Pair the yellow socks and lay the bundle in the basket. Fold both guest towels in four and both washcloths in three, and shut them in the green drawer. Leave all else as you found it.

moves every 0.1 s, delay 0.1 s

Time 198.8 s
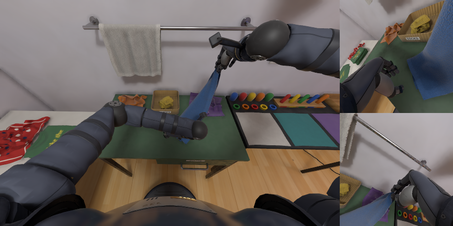C552 R547562355496595532513469594000t514535624i522550626m505548626r487547622l472549609e618529279 L504643318499600501581502442036t515479624i521428625m504428626r487427622l472426609e448581308 E500552

hold
hold
hold
hold
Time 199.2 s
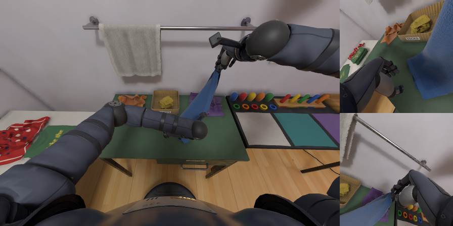C552 R547562355496595532513469594000t514535624i522550626m505548626r487547622l472549609e618529279 L504643318499600501581502442036t515479624i521428625m504428626r487427622l472426609e448581308 E500552

hold
hold
hold
hold
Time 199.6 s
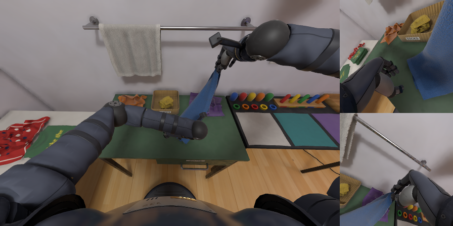C552 R547562355496595532513469594000t514535624i522550626m505548626r487547622l472549609e618529279 L504643318499600501581502442036t515479624i521428625m504428626r487427622l472426609e448581308 E500552

hold
hold
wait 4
R500499499 L499500499
R499498499 L497500499
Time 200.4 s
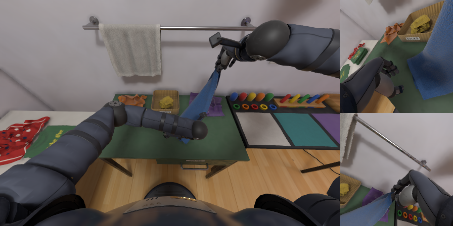C552 R547562355496595532513469594000t514535624i522550626m505548626r487547622l472549609e618529279 L504643318499600501581502442036t515479624i521428625m504428626r487427622l472426609e448581308 E500552

R498496499 L495499500500501500500
R497495499 L493499500
R496494498 L491498500500501500500
R496492498 L489498500500502500500
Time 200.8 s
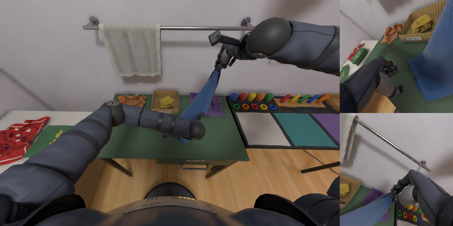C552 R547560355496595532513469594000t514535624i522550626m505548626r487547622l472549609e618529279 L502643318499600501581502441036t515479624i521428625m504428626r487427622l472426609e446581308 E500552

R495490498 L486497500
R493489497 L484497500500502500500
R491489496e494490502 L482496500500502500500
R491488496e494489502 L481496500500502500500e481492502
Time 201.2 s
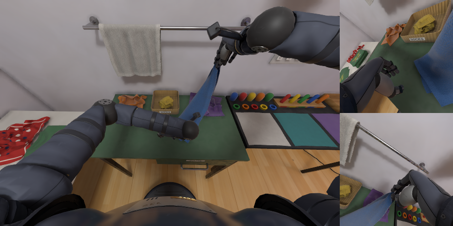C552 R544556354496595532513469594000t514535624i522550626m505548626r487547622l472549609e617526280 L496641318499600501579502438036t515479624i521428625m504428626r487427622l472426609e440580309 E500552

R490486496 L479496500500503500500
R489485496 L478496500500503500500
R488485495 L478496500500503500500e479485502
R486484495 L478497500500504500500e482479503
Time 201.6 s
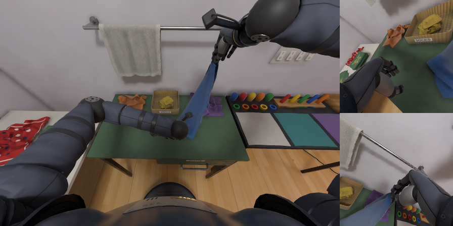C552 R540550352496595532513469594000t514535624i522550626m505548626r487547622l472549609e614522282 L486640318499600501576501435036t515479624i521428625m504428626r487427622l472426609e430577309 E500552

R486485495 L479497500500504501500e481484501
R485486495 L481497499500503501500e481490499
R485488494 L483497499500503500500
R485488494 L484498500500503500500
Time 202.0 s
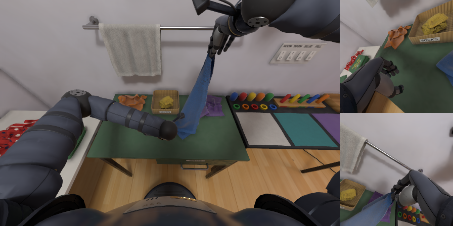C552 R533544350496595532513469594000t514535624i522550626m505548626r487547622l472549609e609517284 L478638318499600502572502431036t515479624i521428625m504428626r487427622l472426609e422569309 E500552

R484489494 L486499499499503500500
R483490494 L488500499499503500500
R481490495e485487505 L489500500500502500500
R479490495e483486505 L489500500
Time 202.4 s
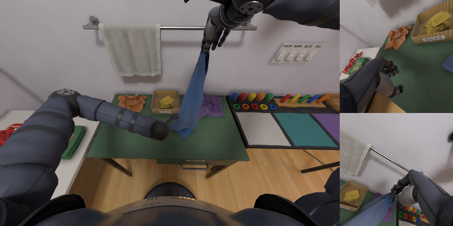C552 R526539347496595532513469594000t514535624i522550626m505548626r487547622l472549609e603513286 L472638318499600501569501428036t515479624i521428625m504428626r487427622l472426609e415567308 E500552

R477490494e480487507 L489500499500501500500
R474491494e479488508 L489500499500502500500
R474491495e477488507 L489499500
R474491495 L491500499500502500500
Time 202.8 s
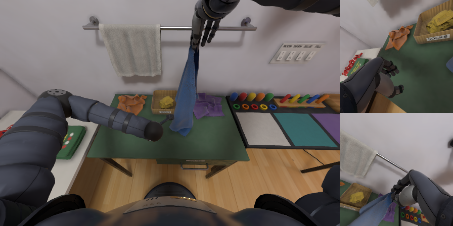C552 R515535345496595532513469594000t514535624i522550626m505548626r487547622l472549609e595507289 L467638318499600501567501426036t515479624i521428625m504428626r487427622l472426609e409566306 E500552

R474491494 L492500499
R475492493 L492500499500501500500
R477493493 L493500499500502500500
R481494494 L494500499
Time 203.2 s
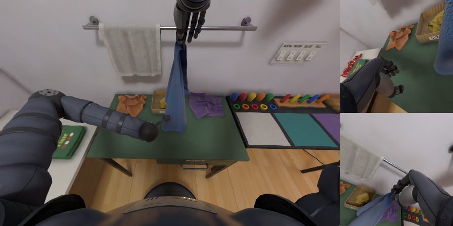C552 R504531342496595532513469594000t514535624i522550626m505548626r487547622l472549609e584502292 L463638317499600501566501425036t515479624i521428625m504428626r487427622l472426609e405565304 E500552

R489496496
L499499500
hold
hold
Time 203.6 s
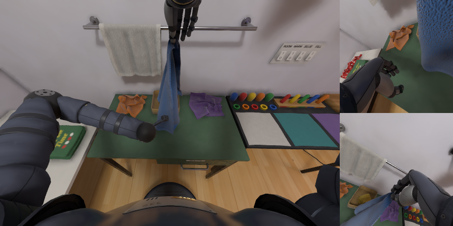C552 R500530341496595532513469594000t514535624i522550626m505548626r487547622l472549609e579501293 L462638317499600501565501424036t515479624i521428625m504428626r487427622l472426609e403564303 E500552

hold
hold
R493499496 L498500500500501500500
R489497493 L497500499
